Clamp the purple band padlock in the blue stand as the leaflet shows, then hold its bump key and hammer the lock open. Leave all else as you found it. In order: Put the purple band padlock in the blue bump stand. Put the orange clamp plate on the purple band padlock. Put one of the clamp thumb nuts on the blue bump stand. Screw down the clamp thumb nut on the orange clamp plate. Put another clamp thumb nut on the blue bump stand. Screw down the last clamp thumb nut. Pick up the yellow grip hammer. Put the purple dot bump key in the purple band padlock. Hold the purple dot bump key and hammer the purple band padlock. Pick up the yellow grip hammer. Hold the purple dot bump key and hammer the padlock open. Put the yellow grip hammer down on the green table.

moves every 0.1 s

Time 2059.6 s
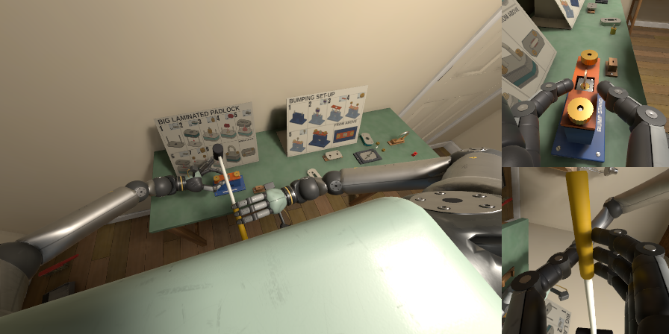C558 R493630288406505466503403476012t500485645i523514645m500514645r477515646e626579298 L469660336589531533533503406026t500523645i523399631m500479647r477397629e377597251 E484558

R509588510471498491500e471543508
R510598511468498490500e464550505
R510546505485499495500
R513467497511501502500i500493498m500489496r500484494
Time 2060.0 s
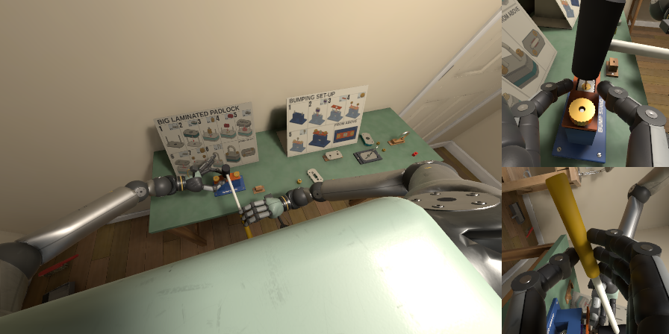C558 R497655291407503463495400505012t500485644i523511644m500515646r477519648e615595299 L469660336589531533533503406026t500523645i523399631m500479647r477397629e377597250 E484558

R516416493527502507500i500496499r500479492
R508431493522502506500i500490497r500488496
R490494498502500501500i500486495r500493498
R480532503490499497500
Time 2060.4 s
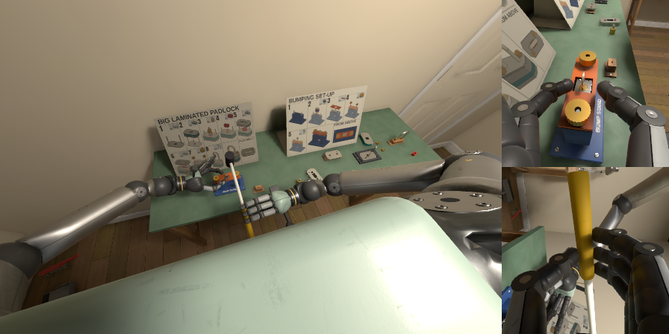C558 R496639290406505465500401487012t500485644i523515646m500515646r477514646e625581298 L469660336589531533533504406026t500523645i523399631m500479647r477397629e376597252 E484558

R486525504492499498500r500490497
hold
hold
hold
